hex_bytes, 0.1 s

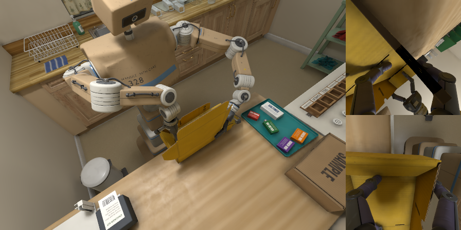R -89 715 400, -9 100 4, -54 -9 84, 89, tips 0 -54 146, 0 52 146. L 132 726 407, -63 51 -58, 24 -59 -77, 53, tips 0 37 146, 0 -32 145. Base. Camera 1609, -9 80 60, 99 12 0

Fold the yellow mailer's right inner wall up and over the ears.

84380F8307FE84880453480080080080080D800800800800800800800455800800800800800800800800800
